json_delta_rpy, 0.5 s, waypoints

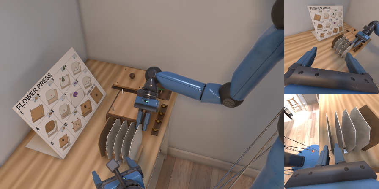R 485 -95 909, 0 77 -64, 100 0 0, 20. L 472 206 1072, 61 -61 -50, -71 -71 0, 94. Base. Camera 265 556 1757, 23 -68 -69, -95 -31 0

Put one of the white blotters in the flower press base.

{"right": {"position": {"x": 0.1, "y": -0.2, "z": 0.2}, "grip": 0.00}, "left": {"position": {"x": -0.1, "y": 0.0, "z": 0.0}}, "base": {"forward": 0.1, "left": -0.1, "turn_left": 0.0}}
